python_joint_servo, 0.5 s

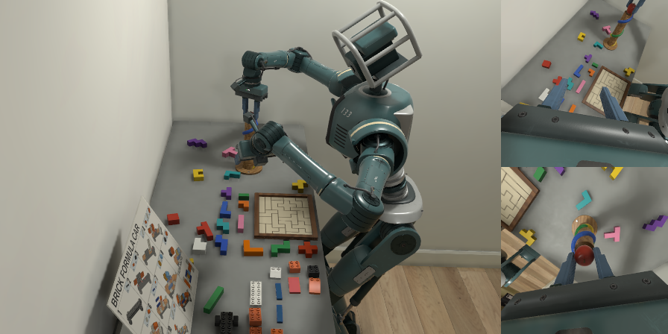R joints 95 55 -78 111 -81 104 -3, 416 -239 227, 0 0 -100, 87 -50 0, 33. L joints 83 77 -59 113 -59 74 -31, 418 235 306, 24 -66 -71, -94 -34 0, 62. Torso joints 342. Base. Camera 424 1712 1135, -1 -87 -50, -100 -1 3
right.servo_j([1.665, 0.960, -1.365, 1.929, -1.414, 1.817, -0.056])
right.gripper.move(0.033)
left.servo_j([1.443, 1.338, -1.029, 1.979, -1.023, 1.287, -0.541])
left.gripper.move(0.062)
torso.move(0.342)
base.move(0.000, 0.000, 0.000)

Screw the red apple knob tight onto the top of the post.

right.servo_j([1.701, 0.964, -1.411, 1.927, -1.400, 1.793, 0.968])
right.gripper.move(0.030)
left.servo_j([1.442, 1.338, -1.030, 1.979, -1.024, 1.286, -0.542])
